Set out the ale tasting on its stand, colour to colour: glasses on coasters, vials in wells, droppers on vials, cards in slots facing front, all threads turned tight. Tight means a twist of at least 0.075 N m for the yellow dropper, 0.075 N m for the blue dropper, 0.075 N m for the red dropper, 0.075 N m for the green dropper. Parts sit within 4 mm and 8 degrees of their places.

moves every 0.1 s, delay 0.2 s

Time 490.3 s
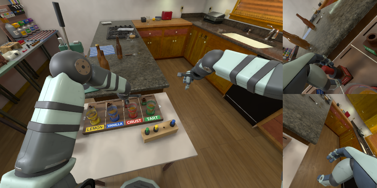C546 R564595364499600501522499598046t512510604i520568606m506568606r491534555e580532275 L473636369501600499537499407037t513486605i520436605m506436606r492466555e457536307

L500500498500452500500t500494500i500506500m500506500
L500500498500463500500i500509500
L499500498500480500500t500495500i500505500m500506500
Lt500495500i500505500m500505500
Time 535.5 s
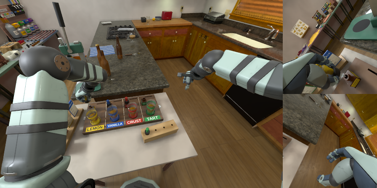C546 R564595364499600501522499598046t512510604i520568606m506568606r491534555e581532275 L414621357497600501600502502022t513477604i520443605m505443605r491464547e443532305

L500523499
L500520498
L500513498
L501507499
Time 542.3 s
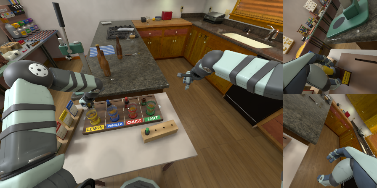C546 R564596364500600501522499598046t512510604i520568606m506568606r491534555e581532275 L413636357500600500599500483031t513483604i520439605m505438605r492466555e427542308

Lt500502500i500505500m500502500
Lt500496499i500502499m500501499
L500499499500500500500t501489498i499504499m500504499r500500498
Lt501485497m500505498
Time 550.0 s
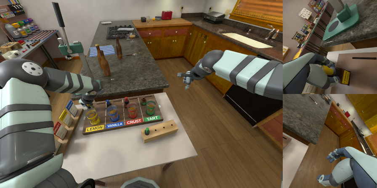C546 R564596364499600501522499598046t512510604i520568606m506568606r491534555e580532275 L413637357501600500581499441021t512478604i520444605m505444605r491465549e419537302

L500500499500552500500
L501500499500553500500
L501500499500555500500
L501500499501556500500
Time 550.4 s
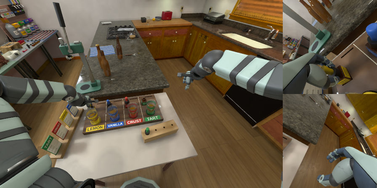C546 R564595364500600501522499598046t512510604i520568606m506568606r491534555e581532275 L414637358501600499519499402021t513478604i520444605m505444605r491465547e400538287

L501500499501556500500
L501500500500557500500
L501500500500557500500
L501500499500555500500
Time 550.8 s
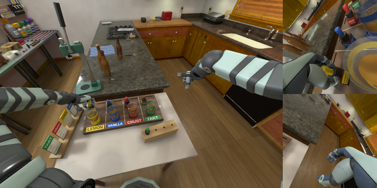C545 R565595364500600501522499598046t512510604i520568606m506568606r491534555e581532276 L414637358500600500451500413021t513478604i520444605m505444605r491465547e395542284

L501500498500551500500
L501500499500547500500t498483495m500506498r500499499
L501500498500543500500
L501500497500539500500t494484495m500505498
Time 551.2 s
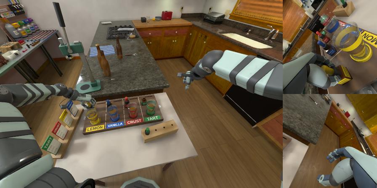C546 R565596364500600501522499598046t512510604i520568606m506568606r491534555e581532275 L413637357500600500404500472021t516478604i520444605m505445605r491465547e399549293

L501500497500536500500
L501500497499533500500t495492498i500506498m500502499
L501500497499530500500t500501500i500501500m501499500
L501500496499526500500i500501500
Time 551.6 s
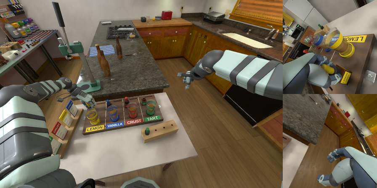C546 R564596364500600501522499598046t512510604i520568606m506568606r491534555e581532275 L413637357500600501404500526020t520477604i520442606m504446604r491464546e405558302

L501500496500522500500t497502501i499500500m501498501
L502500497500517501500t498501500i500500499m500497501
L502500499500512501500t498501500i500499500
L502499499500507500500t499505500i500495500m500494500r500500501
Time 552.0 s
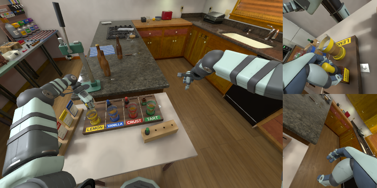C546 R564595364500600501522499598046t512510604i520568606m506568606r491534555e581532275 L413637357500600500420500560025t520480605i519441606m505445605r491464546e411567308

L502499498t496506500i500495500m500493500r500501504
Lt495505500r500502506
Lt494502500m500496500r500502506
Lr500501505
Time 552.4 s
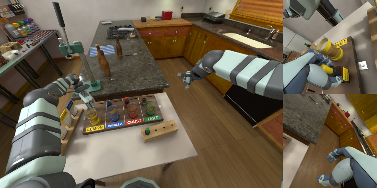C546 R564596364500600501522500598046t512510604i520568606m506568606r491534555e581532275 L413637357500600500424500565035t517485604i520436605m505438605r492465550e412568308

hold
Lr500500502
L502498497t499500500
hold
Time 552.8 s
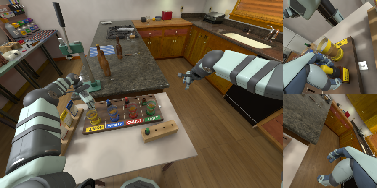C546 R565595364500600501522499598046t512510604i520568606m506568606r491534555e581532275 L413637357500600500424500565037t513485604i520436605m505436605r491466554e412568308

hold
L502499498
hold
R501501497 L501497498
R501507491 L501489498
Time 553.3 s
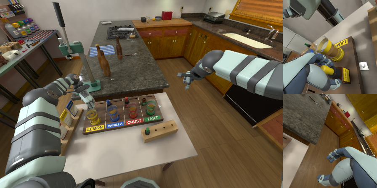C546 R565595364500600501522499598046t512510604i520568606m506568606r491534555e581532275 L414637357500600500424500565037t513485604i520436605m505436605r491466555e412568308

R501514484 L501479498
R502525473 L502464497e500476496
R503532466 L505455496500498500500e499470493
R503529469 L520460495500487500500
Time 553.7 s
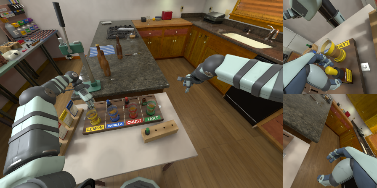C546 R565602358500600501522499598046t512510604i520568606m506568606r491534555e586533272 L414629357500600500424500565037t513485604i520436605m505436605r491466555e412562307

R502521478 L534472494500474501500
R501511488 L542481494500467501500
L543485493500466500500
L543487493500467499500
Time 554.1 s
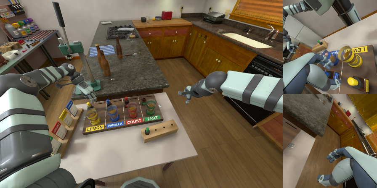C546 R565611349500600501522499598046t512510604i520568606m506568606r491534555e592534270 L425616356499600500408499538037t513485604i520436605m505436605r491466555e411544301

L540488493500469500500
L532491494500476500500
L523493496500483500500
R500500499 L512496498500491500500
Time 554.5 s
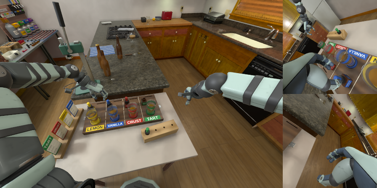C546 R565611349499600501522499598046t512510604i520568606m506568606r491534555e591534270 L441612353499600500400499496037t513485604i520436605m505436605r491466555e412530292

hold
hold
hold
hold
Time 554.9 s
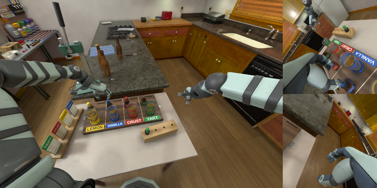C546 R565611349499600501522500598046t512510604i520568606m506568606r491534555e592534270 L444611353499600500401499488037t513485604i520436605m505436605r491466555e413529290

hold
R502499498
hold
hold
R501500499
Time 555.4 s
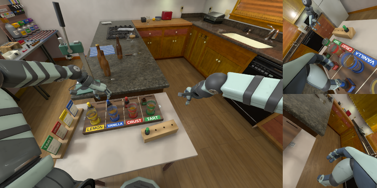C546 R565611349499600501522499598046t512510604i520568606m506568606r491534555e592534270 L444611353499600500401499488037t513485604i520436605m505436605r491466555e413529290

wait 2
B500501503
B502503512
B504507525
B506511539
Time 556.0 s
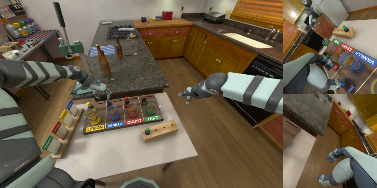C546 R565611349499600501522499598046t512510604i520568606m506568606r491534555e591534270 L443611353499600500401499488037t513485604i520436605m505436605r491466555e412529291

B507515551
B508518562
B509520569
B509522575
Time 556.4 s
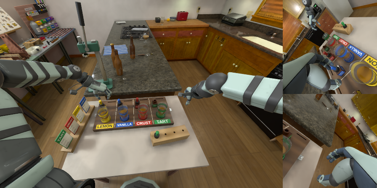C546 R565611349499600501522500598046t512510604i520568606m506568606r491534555e593534267 L443611353499600500401499488037t513485604i520436605m505436605r491466555e414529292

B510523578
B510523578
B509521575
B508520571
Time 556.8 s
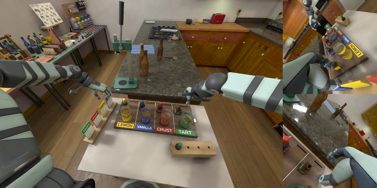C546 R565611349499600501522499598046t512510604i520568606m506568606r491534555e592534269 L443611353499600500401499488037t513485604i520436605m505436605r491466555e413529290

B508518564
B508516554
B506512542
B504509530
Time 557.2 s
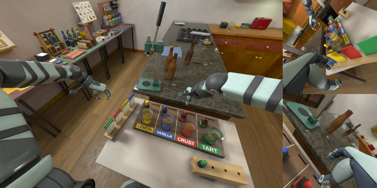C546 R566611349500600501522499598046t512510604i520568606m506568606r491534555e592534269 L444611353500600500401500488037t513485604i520436605m505436605r491466555e413529290

B502504517
hold
hold
hold
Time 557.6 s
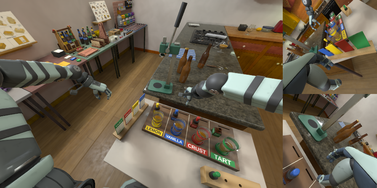C546 R566611348500600500522500598046t512510604i520568606m506568606r491534555e593534269 L444611353500600500401500488037t513485604i520436605m505436605r491466555e414528290

hold
hold
hold
hold
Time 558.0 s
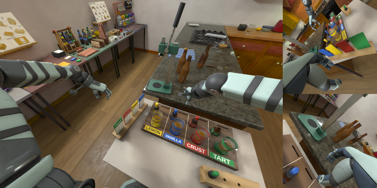C546 R565611349499600501522499598046t512510604i520568606m506568606r491534555e592534270 L443611353499600500401499488037t513485604i520436605m505436605r491466555e412529291

hold
hold
R502500491500493500500t500501500m500499499
R503501483500486500500t501507500i500497500m499496499
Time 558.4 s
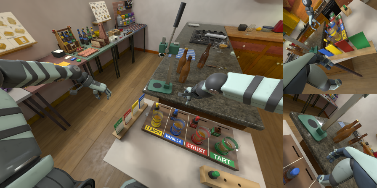C546 R565611349499600501522499598046t512510604i520568606m506568606r491534555e592534270 L443611353499600500401499488037t513485604i520436605m505436605r491466555e413529291

R505503471500476500500t500502500i500499500m500498500
R507504463500469500500t500505500i500498500m500498500
R508504458500465501500t500499500m500500501
R507504458500464501500m499500500
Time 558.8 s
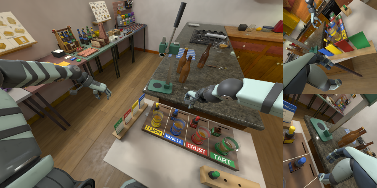C546 R567612340500600500497500600040t513514604i520567606m505566605r491534555e599535263 L444611353500600500401499488037t513485604i520436605m505436605r491466555e413529290

R506505458500463500500m500501500
R506505459500463500500e523518469
R506504458500463500500e518517473
R506504458500463500500
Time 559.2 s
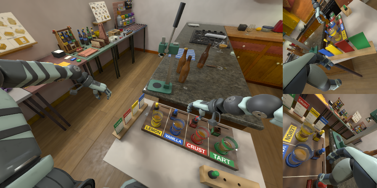C546 R569614322499600501442499581041t513513604i520566606m505566605r491534555e615543244 L443611353499600500401499488037t513485604i520436605m505436605r491466555e412529291

R506504458500463500500m500499500
R507505458500463500500
R506505458500463499500
R506505458500463499500
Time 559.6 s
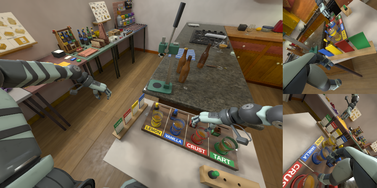C546 R572616307499600501412499547041t513513604i520566606m505566605r491534555e619546236 L443611353499600500401499488037t513485604i520436605m505436605r491466555e412529291

R506504459500463499500
R506504459499464500500
R506505459499464500500e492486506
R506506458500463500500e490484508
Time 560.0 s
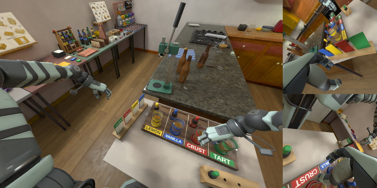C546 R575619287500600501401500489040t513513604i520566606m505566605r491534555e618543233 L443611353499600500401499488037t513485604i520436605m505436605r491466555e412529291

R506507458500463500500e488482510
R506507461500465499500e485479512
R504510470500473499500e479474515
R502511480500483500500e465462521
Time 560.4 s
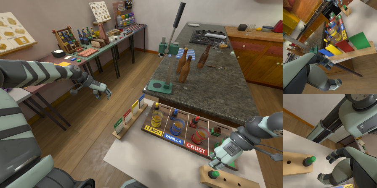C546 R577622271500600500419500441040t513513604i520566606m505566605r491534555e614536236 L443611353499600500401499488037t513485604i520436605m505436605r491466555e412529291

R501507490500492500500e469469517
Re485486508
hold
hold
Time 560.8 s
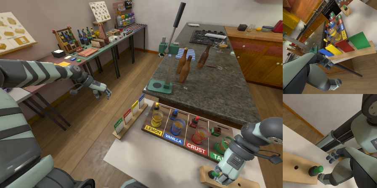C546 R578625265500600500430501429040t513513604i520566606m505566605r491534555e604525241 L444611353499600500401499488037t513485604i520436605m505436605r491466555e413529291

hold
hold
hold
R499500500
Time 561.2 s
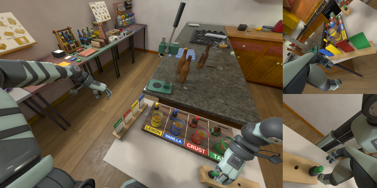C546 R578625266500600500430500429040t513513604i520566606m505566605r491534555e604525241 L443611353499600500401499488037t513485604i520436605m505436605r491466555e412529291

hold
hold
hold
R500508499
R500517499
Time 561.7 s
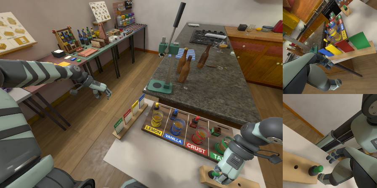C546 R578625266500600500430500429040t513513604i520566606m505566605r491534555e604525241 L443611353499600500401499488037t513485604i520436605m505436605r491466555e412529291

R500526499e501511521
R500531499t500502500i500497500m500498500e498512526
R500527499t500505500i500494500m500494500e497511523
R500519499t500509500i500491500m500491500e498509516
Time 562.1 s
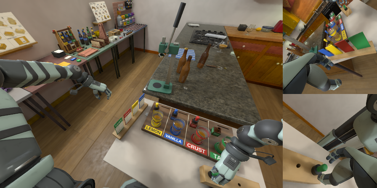C546 R578633266500600500430500429040t513513604i520566606m505566605r491534555e604529249 L443611353499600500401499488037t513485604i520436605m505436605r491466555e412529291

R500509499t500511500i500494500m500495500e499505509
Rt500504500i500494500m500495500e499501504
Rt500499500i500497500
Rt500504499i499495499m500496499
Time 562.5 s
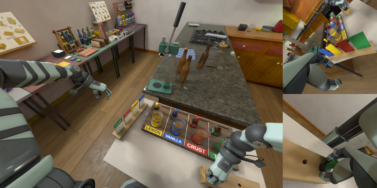C546 R577640266500600500430500429025t513521605i520558606m505559606r491534555e604531253 L443611353499600500401499488037t513485604i520436605m505436605r491466555e412529291

Rt501513497i499493498m500494498r500500498
R500500499t502518495i499492497m499493497
R500498499r500500497
R500490498t502518495i499491498m499492497
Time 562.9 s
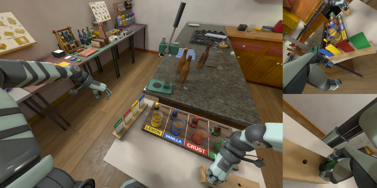C546 R578640266500600500430500429023t513520604i520556606m506556605r491534554e604531253 L443611353499600500401499488037t513485604i520436605m505436605r491466555e412529291

R500479498r500500498
R500464499r500500498
R502453502t501512497i499492498m501494498r500500498
R508451511r500500498
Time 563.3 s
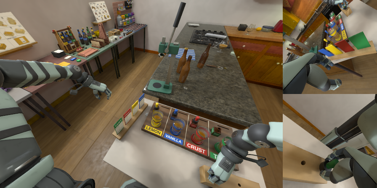C546 R577636266500600500430500429022t513522604i520556606m505556605r491534552e603528250 L443611353499600500401499488037t513485604i520436605m505436605r491466555e412529291

R515457523t501514497r500501498e479480494
R522466535t501516496i499491498m500493498r500501498e473485514
R526474541t501517495i498490497m499492497r500501498e474493527
R528481544r500501498e481502533
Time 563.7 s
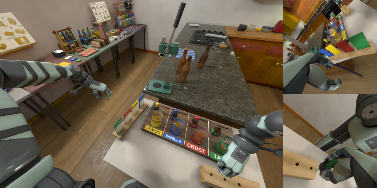C545 R581617271500600501430501429022t513521604i520556606m506556605r491534550e596518242 L444611353499600500401499488037t513485604i520436605m505436605r491466555e413529291

R529486545500500501500t501512497i499493498m499494498e487510535
R529489544t502514496i499492498r500501499e493517535
R530492544t502513497
R530497545t502515496m500493498
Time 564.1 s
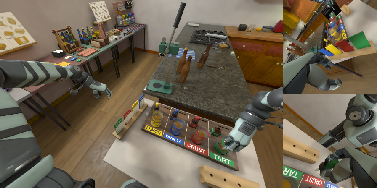C546 R594607291499600500430499429022t512521604i520556606m505556605r491535547e587520257 L444611353499600500401499488037t513485604i520436605m505436605r491466555e413529291

R529505545t502517495i499491497e515542532
R526518539t501518495i499490497m500492497e520550530
R522530530e518552526
R513531517e512541518
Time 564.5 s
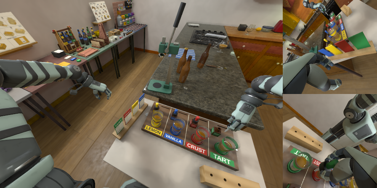C546 R606607310499600500430499429022t513521604i520556606m505556605r491536547e593535270 L444611353499600500401499488037t513485604i520436605m505436605r491466555e413529291

R505525506e505525511
R500514500t501515496i498492498m500494498e501512506
R498506498t501512497i499493498m500495498e500507504
hold
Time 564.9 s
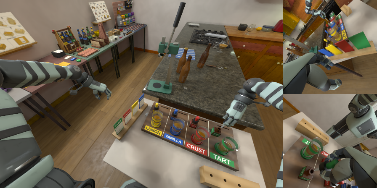C546 R610620317499600500430499429022t513521604i520556605m505556605r491536547e595547274 L443611353499600500401499488037t513485604i520436605m505436605r491466555e412529290

R500500499i499493498
hold
hold
hold
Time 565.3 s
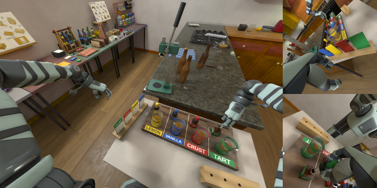C546 R610620317499600500430500429022t513521604i520556605m505556605r491536547e595547275 L443611353499600500401499488037t513485604i520436605m505436605r491466555e412529290

hold
R499499498
R499499497
hold
hold
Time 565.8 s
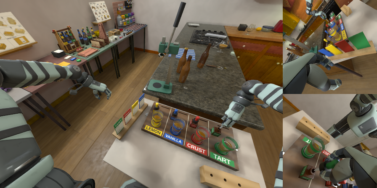C546 R610620316499600500430500429022t513521604i520556605m505556605r491536547e595546274 L443611353499600500401499488037t513485604i520436605m505436605r491466555e412529290

R500499499
hold
R500500499
R500502499499500500500
R500506499
R500513499
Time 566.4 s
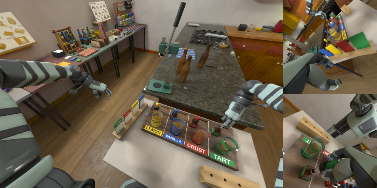C546 R610620317499600500430499429022t513521604i520556605m505556605r491536547e595547275 L443611353499600500401499488037t513485604i520436605m505436605r491466555e412529290

R500519499
R500523499
R500522499
R500516498
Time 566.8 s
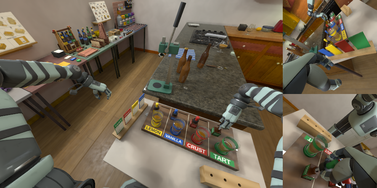C546 R610626317499600499430499429022t513521604i520556605m505556605r491536547e596550276 L443611353499600500401499488037t513485604i520436605m505436605r491466555e412529290

R499510498
R499507498
hold
R500501499
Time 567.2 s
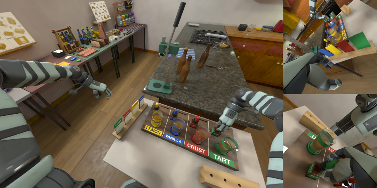C546 R610633317499600499430499429022t513521604i520556605m505556605r491536547e596555278 L443611353499600500401499488037t513485604i520436605m505436605r491466555e412529290

hold
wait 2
R500503498
R500506499500503500500
R500505499501517499500
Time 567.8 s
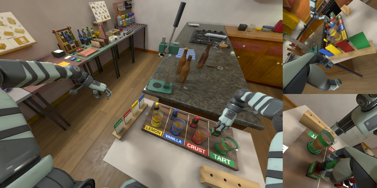C546 R610634317499600499430499429022t513521604i520556605m505556605r491536547e596556278 L443611353499600500401499488037t513485604i520436605m505436605r491466555e412529290

R500501500501533499500
R501500499501546499500t502514496i499492498
R501500498501553500500t502513497i499493498
R501500498501556500500
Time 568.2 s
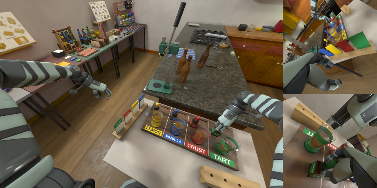C546 R610636317500600500411500455022t512521604i520556605m505556605r491536547e603554271 L443611353499600500401499488037t513485604i520436605m505436605r491466555e413529290

R500500499500556500500t502514496i499492498m500494498
R500500499500556500500t502515496i499491498m500493498e528497449
R500500499500556500500t503517495m500492497
R500500499500556500500i498490497
